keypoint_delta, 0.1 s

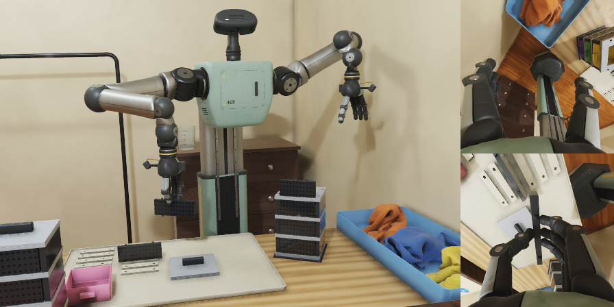R -216 396 1418, 0 100 0, 24 -1 97, 7, tips 0 -13 144, 23 12 147, 0 12 146, -23 11 147. L 476 162 1697, 0 100 0, -72 0 -69, 126, tips 0 76 145, 23 -74 147, 0 -74 147, -23 -74 147. Base. Camera 607, -1 17 99, 100 3 0

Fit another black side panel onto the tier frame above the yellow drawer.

R515493500500500508498500494t500515493i500490496m500493497r500489495 L500500500 B500500500
